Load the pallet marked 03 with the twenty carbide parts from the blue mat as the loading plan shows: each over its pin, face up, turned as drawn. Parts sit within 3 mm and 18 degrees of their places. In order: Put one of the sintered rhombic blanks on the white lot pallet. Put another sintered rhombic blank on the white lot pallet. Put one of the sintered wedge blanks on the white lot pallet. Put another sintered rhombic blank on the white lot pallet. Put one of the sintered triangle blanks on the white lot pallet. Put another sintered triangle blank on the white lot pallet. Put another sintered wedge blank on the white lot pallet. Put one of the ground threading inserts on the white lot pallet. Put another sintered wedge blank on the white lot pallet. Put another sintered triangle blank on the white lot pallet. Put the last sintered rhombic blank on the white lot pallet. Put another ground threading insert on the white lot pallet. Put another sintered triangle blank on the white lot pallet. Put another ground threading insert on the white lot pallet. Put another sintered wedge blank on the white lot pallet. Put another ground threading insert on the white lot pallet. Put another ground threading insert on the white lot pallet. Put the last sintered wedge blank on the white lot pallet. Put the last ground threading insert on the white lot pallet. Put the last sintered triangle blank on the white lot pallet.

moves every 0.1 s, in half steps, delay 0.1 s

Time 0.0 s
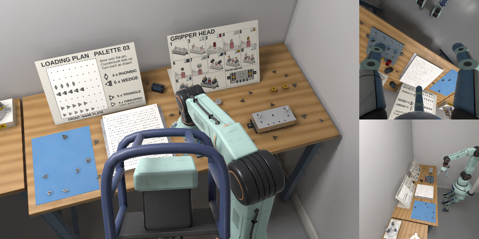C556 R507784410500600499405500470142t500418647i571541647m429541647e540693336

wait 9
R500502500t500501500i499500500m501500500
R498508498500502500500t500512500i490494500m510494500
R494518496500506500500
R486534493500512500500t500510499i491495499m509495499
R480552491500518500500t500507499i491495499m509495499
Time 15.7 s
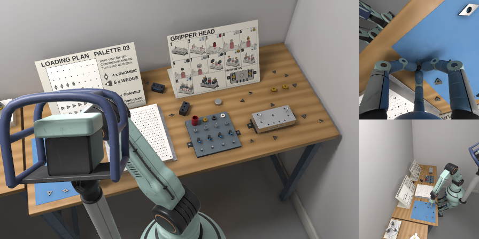C556 R409852414500600500436500577012t500486632i512507632m488507632e449715393

R531472598500462500500t500504497
R535476610500456498500
R535480614500454498500
R537486614502452498500
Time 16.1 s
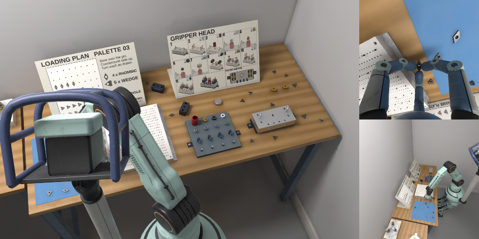C556 R415845437500600499415500553012t500486632i512507632m488507632e456716401

R535490604502456500500
R526500579502468500500
R516510551502480498500
R507516522502490498500
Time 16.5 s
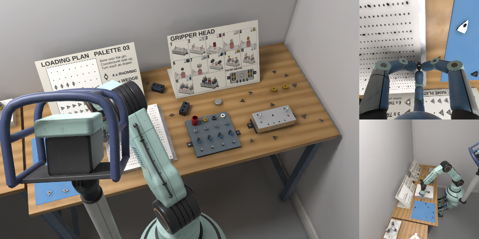C556 R421843456499600499404500529012t500486632i512507632m488507632e459719408

R502514506
R500510500
hold
hold
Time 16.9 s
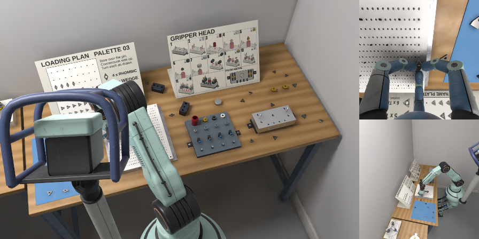C556 R422846459500600500403500525012t500486632i512507632m488507632e458722410

hold
R500506500
R502510500
R502512500
R500512500
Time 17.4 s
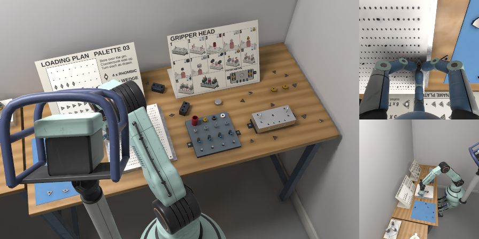C556 R422848459500600500403500525012t500486632i512507632m488507632e458723411

R500508500
R500506500
hold
hold
R500500500
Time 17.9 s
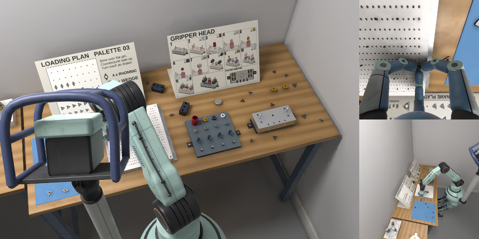C556 R422849459500600500403500525012t500486632i512507632m488507632e458723411

hold
hold
Ri495496497m504496497
Rt500503498i497497498m502498498
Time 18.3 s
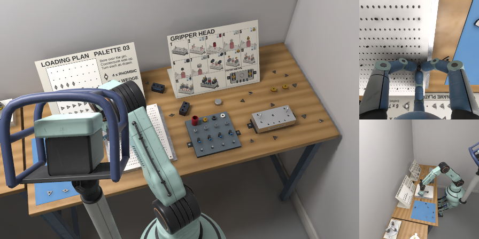C556 R422849459500600500403500525012t500486632i512507632m488507632e458723411

R500502500t500501500i499500500m501500500
R500504500t500498500i502501500m499501500
Rt500496500i504502500m497502500
Rt500492500i507504500m493504500
Rt500493501i507504501m492504501
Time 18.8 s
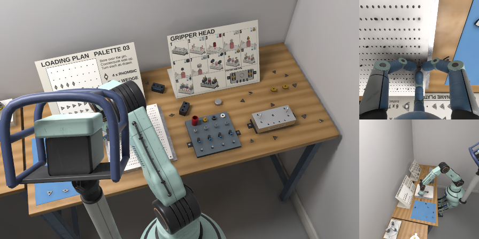C556 R422849459500600500403500525015t500484632i514508632m487508632e458723411

Rt500494501m495503501
Rt500496501i503502501
Rt500497501
hold
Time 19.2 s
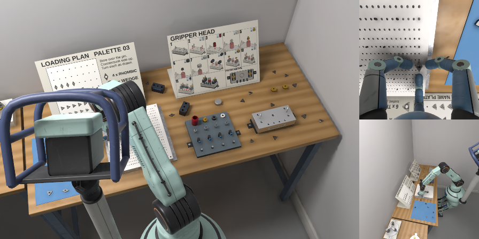C556 R422849459500600500403500525030t500476632i520511632m480511632e458723411

Ri501501501
R500500500
R500494500i501501501
R500486500t500500501
R494482492t500501500i499500500
R479480477500506500500t500502499
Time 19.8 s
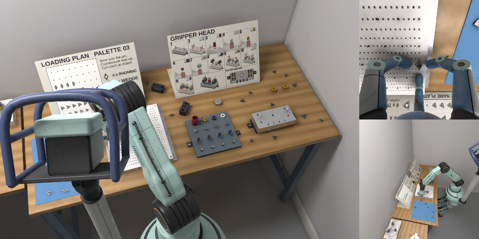C556 R422848459500600500403500525032t500475633i521512633m480511633e458722411

R460480456500514500500
R441486431500522500500
R426492414500528502500
R420498408498530502500
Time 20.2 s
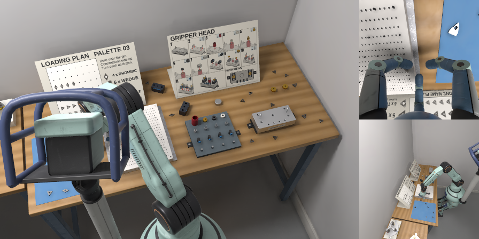C556 R414844449500600500406500535030t500477632i520512633m480511633e455719405

R420504406498530500500
R424514408498530500500
R434524423498526502500
R456532450498516502500
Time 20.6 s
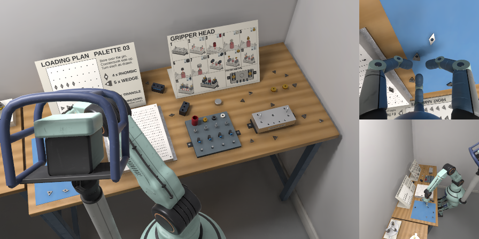C556 R397845429501600500417500555030t500477632i520512633m480511633e447719396

R479534475500508502500
R492526490
R498516498
R500508500498500500500
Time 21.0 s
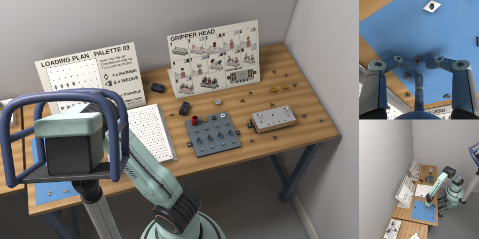C556 R391851421500600500421500562030t500477632i520512633m480511633e440723395

R500504502
hold
hold
R504508498500502500500t500503500i497498500m503498500
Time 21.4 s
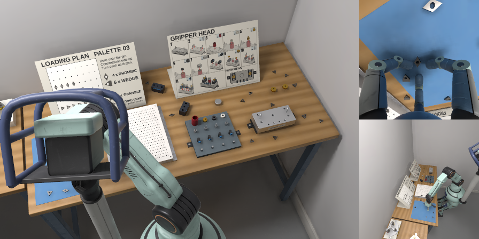C556 R391852422500600500421500562030t500477632i520512633m480511633e440723396

R506516496500504500500t500504500i495497500m504498500
R504518496m504498500
R502514498t500504500i495497499m504498500
R500508500i495497499m504497500
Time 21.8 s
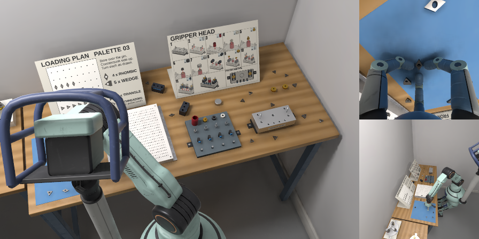C556 R392855421500600500422500563021t500481632i516509633m484509633e439725396

Rt500503500i496497500m504498500
Rt500504500i496498500m504498500
Ri501500500m504498500
Rt500498500i501500500m504498500
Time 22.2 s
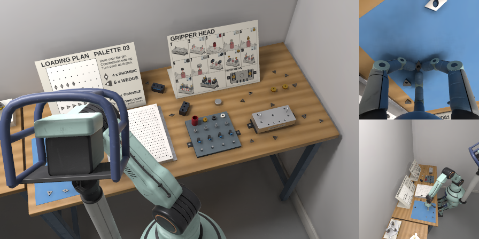C556 R392855421500600500422500563014t500484632i512507632m487507632e439725396

Rt500500499i498498498m502499498
Rt500502498i494497497m503497497
Rm503498498
Rt500503499i496497498
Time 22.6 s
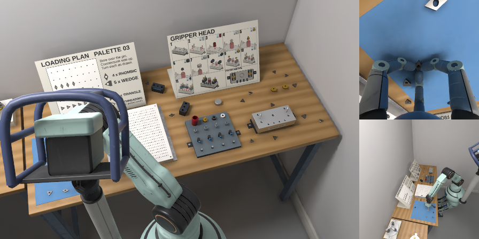C556 R392856421500600500422500563013t500484631i511507632m489507632e439725396

R502500500
R502498500i496497498m503498498
R500498500i495497497
R500496500
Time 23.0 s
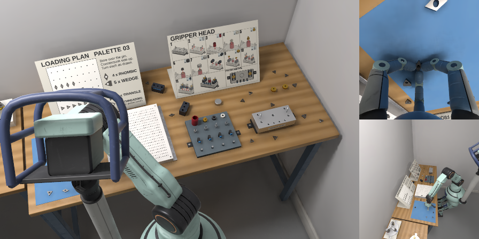C556 R392855421500600500422500563012t500484632i511507632m489507632e439725396

R500488500t500504498i494496496m505497497
R504480502
R519474519500494500500i495496496
R536472540500488500500
